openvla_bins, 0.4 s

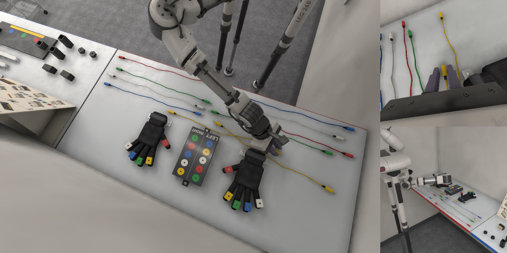R 323 88 642, 64 57 52, -56 81 -20, 20. Base. Camera 1534, -7 -29 -95

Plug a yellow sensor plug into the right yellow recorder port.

129 129 131 128 128 128 1 128 128 128
